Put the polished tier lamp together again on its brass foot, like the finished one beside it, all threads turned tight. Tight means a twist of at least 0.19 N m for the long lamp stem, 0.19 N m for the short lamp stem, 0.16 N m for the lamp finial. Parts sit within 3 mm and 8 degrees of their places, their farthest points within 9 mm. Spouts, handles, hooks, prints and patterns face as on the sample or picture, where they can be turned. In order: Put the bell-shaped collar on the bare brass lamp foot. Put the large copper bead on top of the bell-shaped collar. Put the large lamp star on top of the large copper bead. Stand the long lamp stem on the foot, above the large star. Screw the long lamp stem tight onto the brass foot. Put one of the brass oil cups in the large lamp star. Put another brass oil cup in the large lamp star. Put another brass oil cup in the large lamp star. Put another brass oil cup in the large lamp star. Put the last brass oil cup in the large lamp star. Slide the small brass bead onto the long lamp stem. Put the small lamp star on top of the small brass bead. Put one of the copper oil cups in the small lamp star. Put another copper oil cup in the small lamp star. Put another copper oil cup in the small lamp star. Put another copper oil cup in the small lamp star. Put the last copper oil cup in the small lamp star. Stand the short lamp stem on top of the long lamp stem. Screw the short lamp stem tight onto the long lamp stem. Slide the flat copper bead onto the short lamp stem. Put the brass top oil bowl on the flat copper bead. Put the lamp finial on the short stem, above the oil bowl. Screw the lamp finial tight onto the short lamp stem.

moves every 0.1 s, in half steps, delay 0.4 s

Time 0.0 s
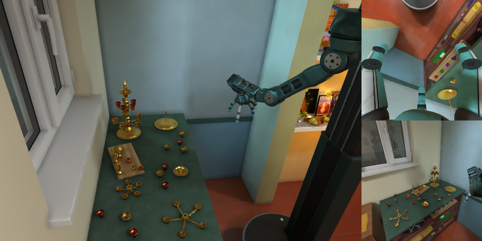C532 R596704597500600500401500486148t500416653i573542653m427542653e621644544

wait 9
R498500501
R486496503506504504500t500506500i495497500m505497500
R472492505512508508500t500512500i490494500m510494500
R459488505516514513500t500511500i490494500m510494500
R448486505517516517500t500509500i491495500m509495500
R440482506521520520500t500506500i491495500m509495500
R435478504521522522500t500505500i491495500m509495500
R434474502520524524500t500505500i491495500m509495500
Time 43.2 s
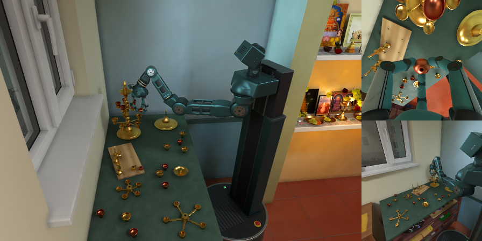C532 R445695595500600499596500529031t500477652i520512652m479512652e505686589

R554524595499524498500t500512495m515490493
R558526593502524499500m515490493
R558532589502522499500m515490493
R558538587500522500500m515490493
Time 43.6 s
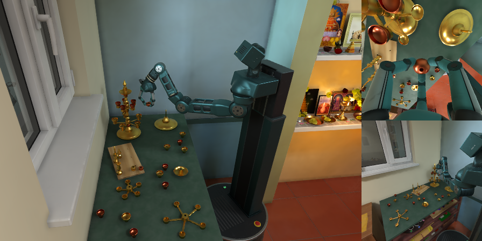C532 R455696617500600500599500512031t500477652i520512652m479512652e510690601

R557546581500522500500m515490493
R554550573502520499500m515490493
R540554553502514499500i486491493m515490492
R526552533500510500500m515490492
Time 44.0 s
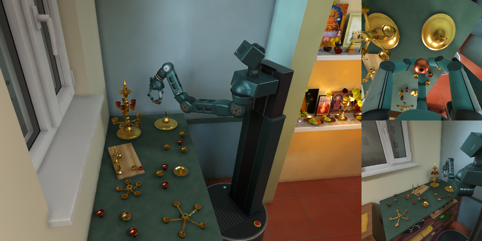C532 R467702636500600500600500496031t500477652i520512652m479512652e518696612

R512544515m515490492
R504530505m514490492
R500514500502500499500m514490492
R502504499m514490493
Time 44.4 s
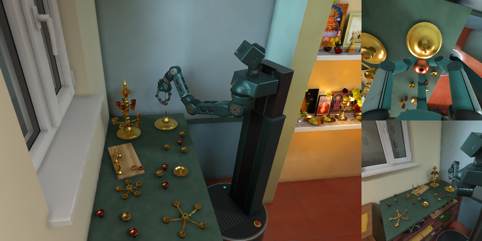C532 R477713652500600500598500482031t500477652i520512652m479512652e527704619

Rm514490493
Rm514490493
Rm514490493
Rm514490493
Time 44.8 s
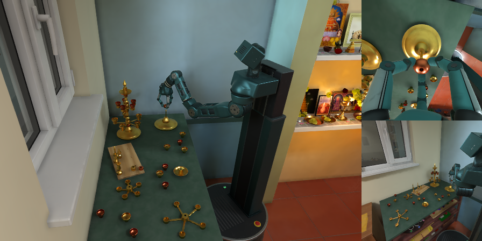C532 R479720654500600500598500480031t500477652i520512652m479512652e530709619

Rm514490493
Rm514490493
R500500500m514490493
R500504500m514490493
R499510498t500512494m514490493
R497512499501500502500m514490493
R497512499m514490493
R500512500t500512495m514490493
R502510499m514490493
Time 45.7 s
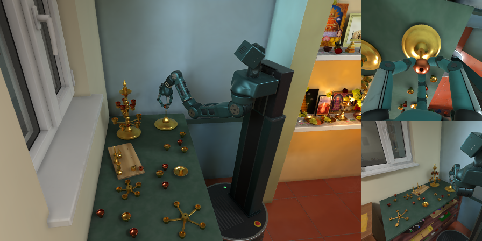C532 R479720654500600500598500480031t500477652i520512652m479512652e530709618

R502508499m514490493
R500508500m514490493
R500506500m514490493
Rm514490493
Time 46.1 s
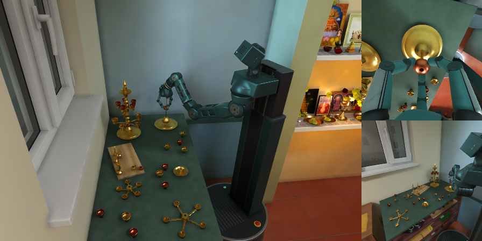C532 R478723654500600500598500480031t500477652i520512652m479512652e531712618

Rm514489493
Rm514489493
Rm514489493
Rm514489493
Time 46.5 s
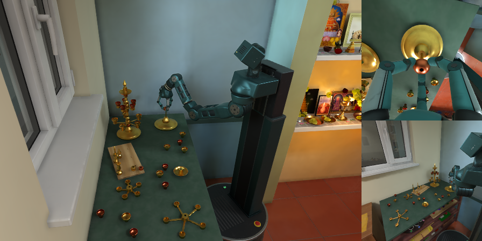C532 R478725654500600500598500480031t500477652i520512652m479512652e531713617

Rm514489493
Rm514489493
R500502500m514489493
R500518500m514489493
R502536499m514489493
R502552499m514489493
R500558500t500509496i489493495m511492495
R500550500t500503499i496498499m504497499
R500532500t500499500i501500500m499500500
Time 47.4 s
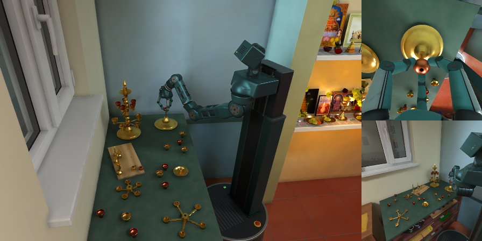C532 R478726654500600500598501480031t500477652i520512652m479512652e531714617

R500514500t500499500i501501500
Rt500498500i501501500m499501500
R501500497498500501500t500498500i502501500m498501500
Rt500495500i505503500m495503500
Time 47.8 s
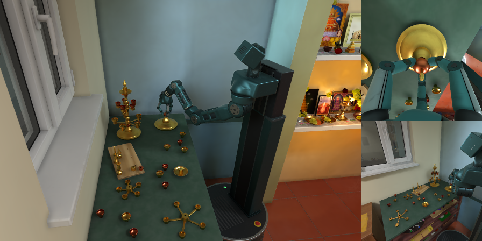C532 R478738654500600500598500480032t500476652i521512652m479512652e534720614

R500500500t500495500
Rt500496500
Rt500498500i502501500
Rt500499500
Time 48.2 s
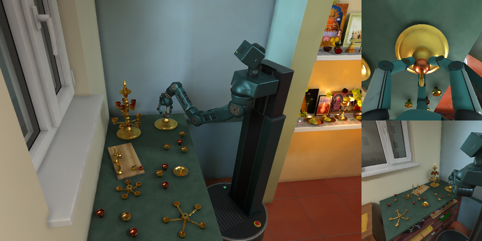C532 R478739653499600500598501480036t500474652i523513652m477513652e535721614

R500496500
R500480500t500499500
R500460500
R500434500
R499418498t500501500i499500500m501499500
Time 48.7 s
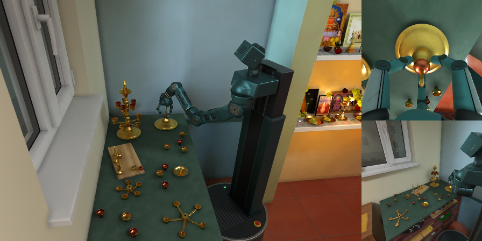C532 R478740654499600499598501480047t500469652i527516652m472516652e535721614

R492420486500496500500t500503500i495497499m504497499
R483436468500492500500t500501500i499500500m501499500
R467452444500488500500t500504499i495497498m505497498
R456464425499484498500t500499500i502501500m499501500
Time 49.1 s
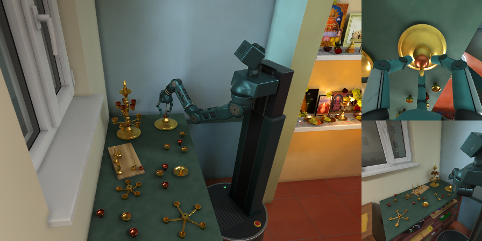C532 R478732654499600500598501480048t500468652i527516652m472516652e533717616

R450474410499480498500m499501501
R449482402500478500500t500498501
R451488397500478500500
R453492396500476500500
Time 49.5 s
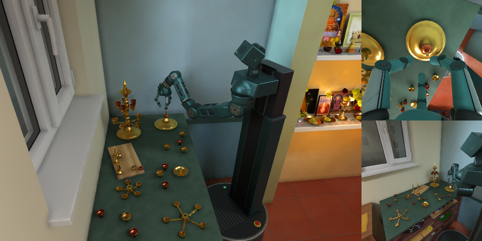C532 R475718647499600500599501485042t500470652i525514652m475515652e527709616

R457496395500476500500
R459498394500478500500
R462502392500478500500
R466502391498476501500
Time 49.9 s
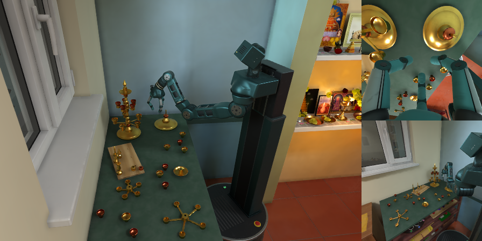C532 R465713627500600500600500500045t500469652i526515652m474515653e519706606

R472504389498476501500
R476506389500478500500
R481508390500478500500
R484510388498476501500
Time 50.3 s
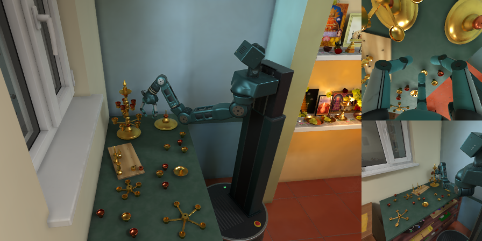C532 R456713605500600500599500517045t500469653i527515652m473515653e513706593

R488510387498476501500
R494512386500478500500
R501512386500478500500
R506514388500476500500
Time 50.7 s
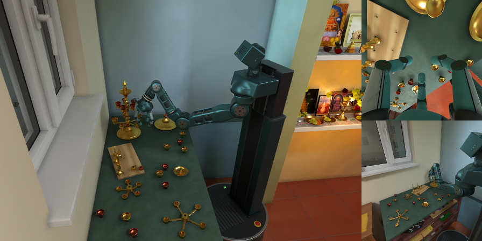C532 R451714581500600500594500533045t500469653i527515652m473515653e509707580

R510514389498476501500
R517514388498478501500
R521514389500478500500
R525516389500478500500
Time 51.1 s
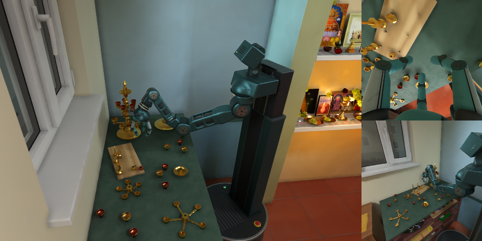C532 R450717557500600500587500548045t500469653i527515652m473515653e509708566

R533518393500478500500
R538518395500478500500
R541518396497476499500
R545518396497476499500
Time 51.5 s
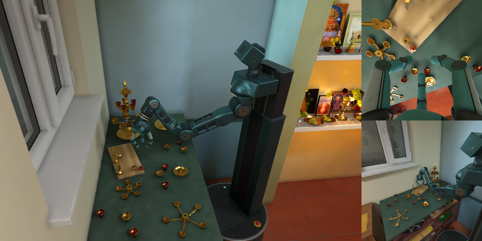C532 R453720534500600500578500563045t500469653i527515652m473515653e511710553

R551518401500478500500
R554518402500478500500
R559520404500478500500
R562520407500478500500
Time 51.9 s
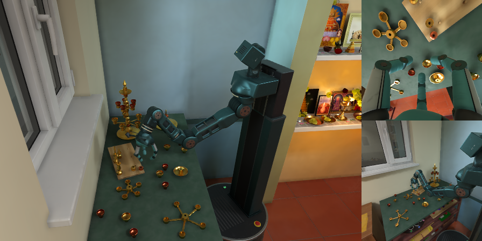C532 R461723511500600500567500575045t500469653i527515652m473515653e516713540

R566520410498478501500
R566520412497476499500
R572522414499476498500
R574522415500478500500
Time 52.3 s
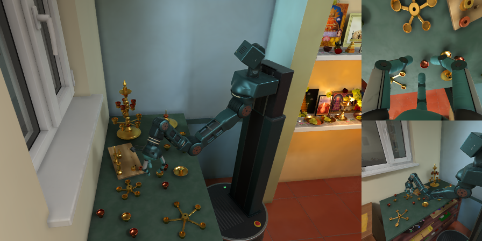C532 R472727491500600500553500585045t500469653i527515652m473515653e522716529

R575522417500478500500
R576522421500478500500
R576524425500478500500
R571526434498480501500
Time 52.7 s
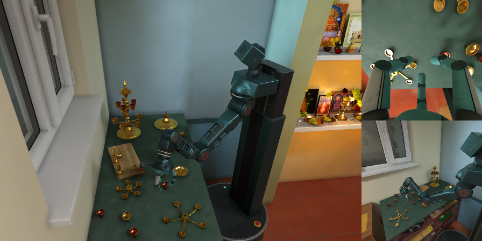C532 R487732472500600500538500592045t500469653i527515652m473515653e531718520

R559528447497486499500
R542528464499490498500
R522528481
R507526495
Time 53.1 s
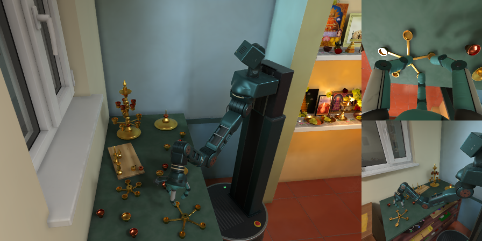C532 R503737455500600501523499597045t500469653i527515652m473515653e540720512

R500516500
hold
hold
hold
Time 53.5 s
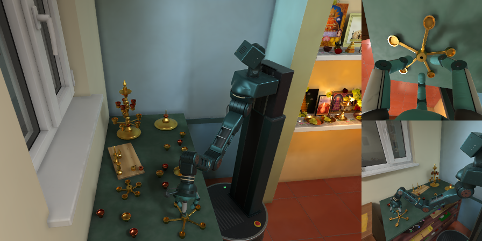C532 R512743447500600500515500599045t500469653i527515652m473515653e546722509

R500500500
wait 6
R499514503
R499528503500498500500
R499538503
R501538502t500503500i499499501m503498500
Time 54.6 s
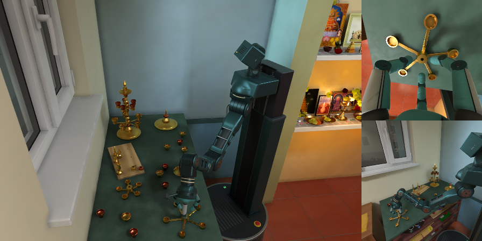C532 R512745447500600500515500599045t500469653i527515652m473515653e547723510

R501534502t500509500i494496501m508495500
R501526502t500506500i495497500m501499499
R500514500t500505498i493496497m507496497
Rt500510496i487492494m514492494
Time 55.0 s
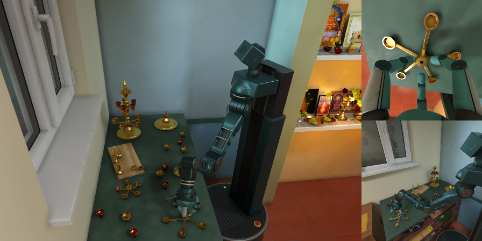C532 R512749447500600500514500599045t500469653i527515652m473515653e547725511

Rt500516493i481489490m521488490
Rt500510496i489494495m513492494
hold
Rm512493495
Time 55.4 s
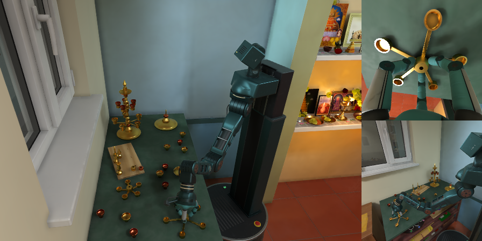C532 R512755448500600500514500599033t500475652i521512652m478513652e548728513

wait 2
R497484503
R490470508500502500500
R472460522498506501500t500510496i488493494m513492493
R457458538498508501500t500512495i486492493m515491492
R440458556500512500500t500513494i484490492m517490490
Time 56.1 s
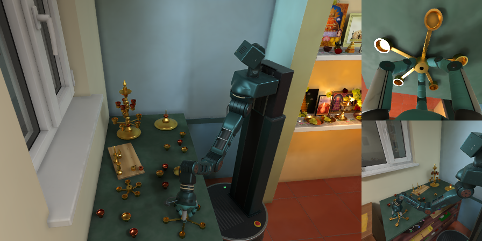C532 R512755448500600500514500599028t500477651i519511651m481511651e548728513

R430460568500514500500t500514494i484490491m518489490
R424464575500516500500i484490491
R425468578501516502500i484490491
R427468582501516502500
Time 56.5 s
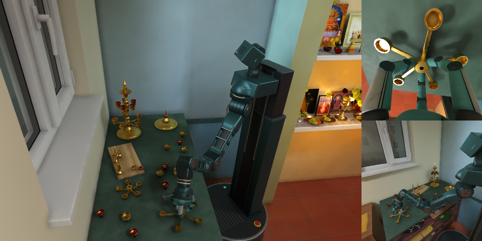C532 R507749452500600500518500598028t500477651i519511651m481511652e545726514

R429470583500516500500
R432470584500518500500
R434472588500518500500
R437472591500516500500
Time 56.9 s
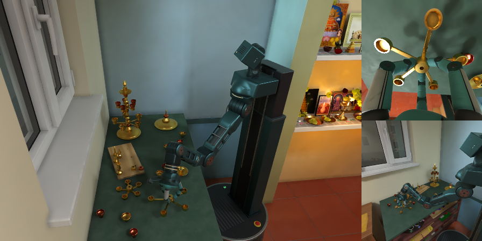C532 R492742467500600500529500596027t500478651i519511651m481511651e536724520

R439472592502516499500
R444472593503518501500
R447474596501518502500
R451474599500516500500
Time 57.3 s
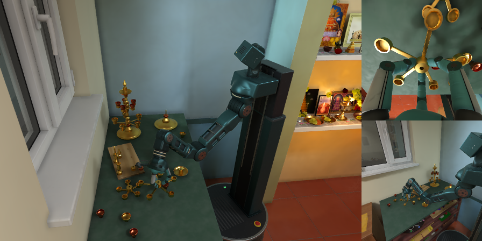C532 R477737484500600499540500592027t500478651i519511651m481511651e527721528

R456474601500516500500
R461474603500518500500
R465474604501518502500i484489491
R470476606500516500500i484489491
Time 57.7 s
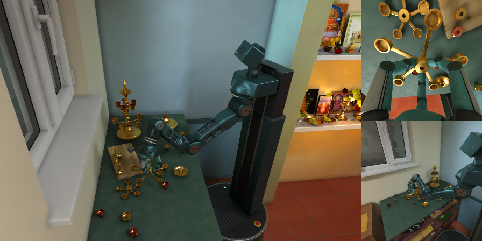C532 R464732504500600500551500586027t500478651i519511651m481511651e519718538

R475476606500516500500t500513494i484489491
R478476609500518500500i484489491
R485476609503518501500i484489491
R490478611502516499500i484489491
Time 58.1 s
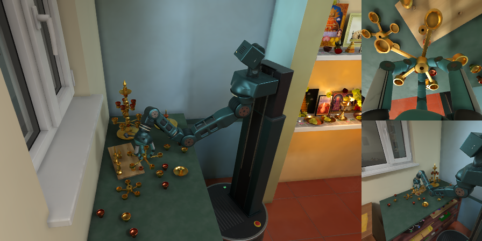C532 R455727525500600500562500579027t500478651i519511651m481511651e514715550

R495476609500516500500i484489491
R501478611500518500500i484489491
R507480611501518502500i484489491
R511480610501516502500i484489491
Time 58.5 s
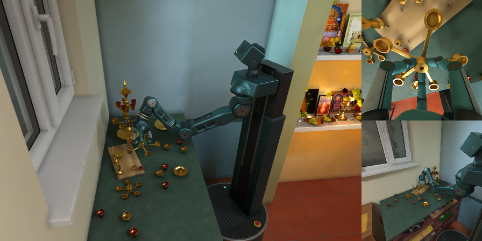C532 R450724548500600500571500570027t500478651i519511651m481511651e510712563

R515480610500516500500i484489491
R519480610502518499500i484489491
R525482608502518499500i484489491m518489489
R529484607500518500500i484489491
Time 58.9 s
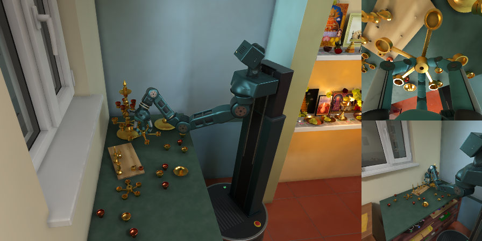C532 R450720572500600499579500561027t500478651i519511651m481511651e510709576

R533484605500518500500i484489491
R537484606500518500500i484489491
R541486604500516500500i484489491
R544488603502516499500i485488491
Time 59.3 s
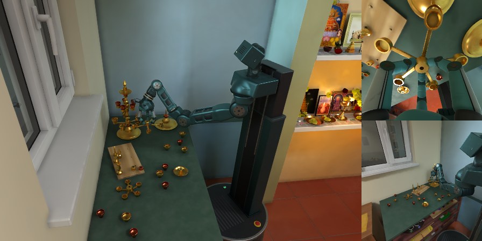C532 R453717595500600500586500551027t500478651i519511651m481511651e512707590

R546490602502518499500i485488491
R547490600500518500500i485488491
R551492598500518500500i485488491
R551496592501516502500i485488491
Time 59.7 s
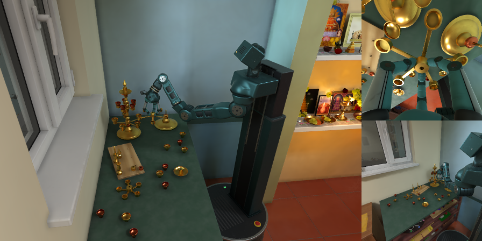C532 R460714617500600499592500539027t500478651i519511651m482511651e516705603

R549502582502514499500i485488491
R539512562502510499500i485488491
R527520541500508500500i485488491
R514524520i485488491
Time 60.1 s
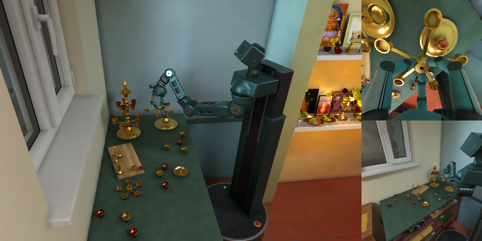C532 R470713639500600499596500527027t500478651i519511651m482511651e523703615

R504520505i485488491
R501510497i485488491
Ri485488491
Ri485488491
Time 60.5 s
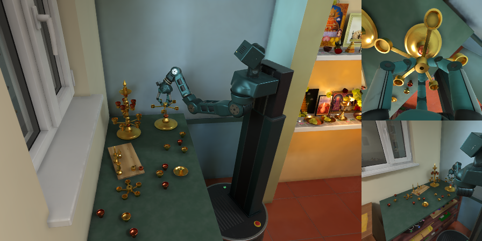C532 R478716653500600499598500519027t500478651i519511651m482511651e530703622

R500496500i485488491
Ri485488491
Ri485488491
Ri485488491
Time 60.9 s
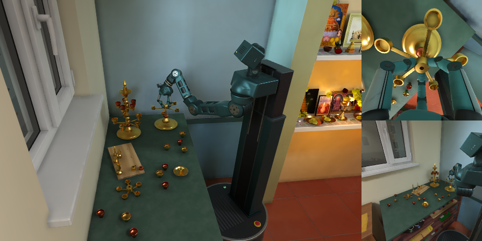C532 R479720653500600499598500519027t500478651i519511651m482511651e531706622

Ri485487491
Ri485487491
Ri485487491
Ri485487491
R504494499i485487491
Ri485487491
Ri485487491
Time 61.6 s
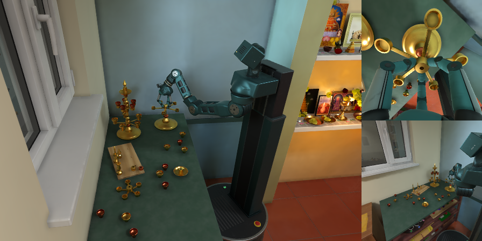C532 R479720654500600499598500519027t500478651i519511651m482511651e531705622

Ri485487491
Ri485487491
R499502498i485487491
R501510497500502500500i485487491
R501514497i485487491
R501508497t501513495i485487491
R501506497t501513495i485487491
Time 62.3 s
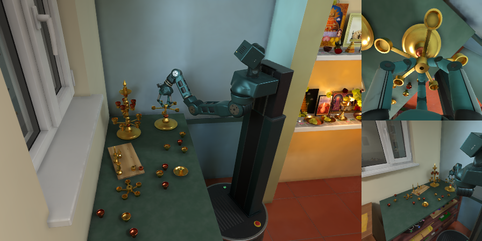C532 R479719654500600499598500519027t500478651i519511651m482511651e531706622

R501506497t501513495i485487491
R502506499t501513494i485487491
Rt501513494i485487491
Rt501513494i485487491
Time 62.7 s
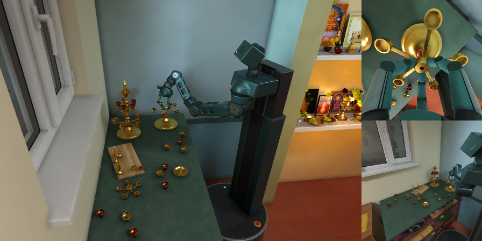C532 R479722653500600499598500518027t500478651i519511651m482511651e531708621

Rt501513494i485487491
Rt501513494i485486491
Rt501513494i485486491
Rt501513494i485486491m518490490
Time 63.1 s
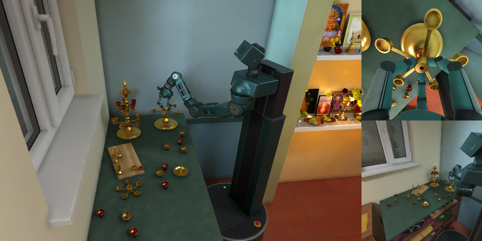C532 R479724653500600499598500518027t500478652i519511651m482511651e532709621

Rt501513494i485486491
Rt501513494i485486491
R500500500t501513494i485486491
R500512500t501513494i485486491
R501524497t501513494i485486491
R501530497501500502500t501513494i485486491
R500534500t500507498i492493496m509495496
R500522500t500500501i499500500m501500500
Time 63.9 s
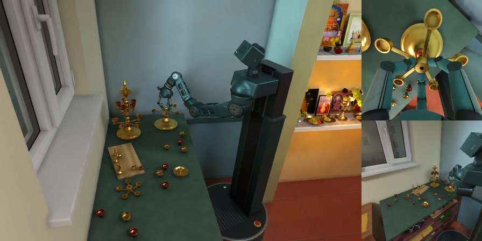C532 R479724653500600499598500518027t500478652i519511651m482511651e532709621

R502510499t500499500i501500500m499500500
Rt500498500i501501500m499501500
Rt500498499i501501499m499501499
Rt500498499i502501499m498501499
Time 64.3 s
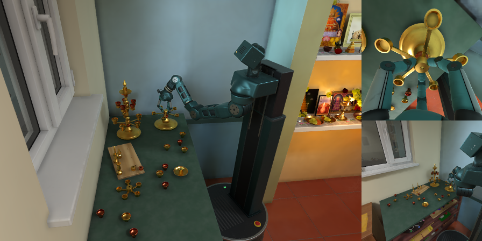C532 R479731653500600499598500518027t500478652i519511651m482511651e533713619

Rt500495500i505503500m495503500
Ri505503501m495503501
hold
Rt500498500i502501501
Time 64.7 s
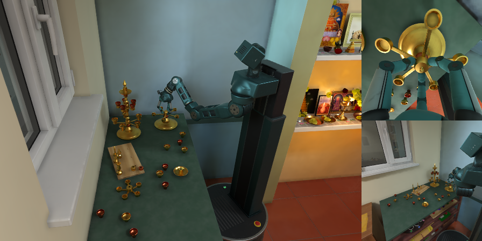C532 R479732653499600500598501518032t500475652i521512651m479512651e534714619

hold
Rm499501500
R500496500
R500482500
R499466498t500502500i498499500m502499500
R496456495i497498499m503498499
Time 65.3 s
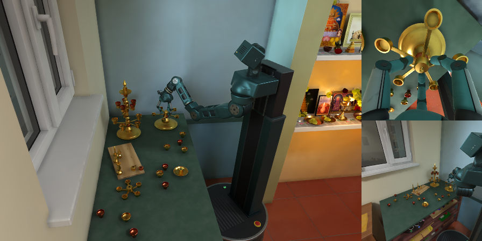C532 R479732653500600499598501518044t500470652i526515652m474515652e534714619

R493456488500498500500t500507498i490494497m510494497
R480464471501492502500t500501500i499500500m501500500
R468476452503488501500t500506498i493496498m507496498
R455482429503484503500t500498501i504502502m496502502
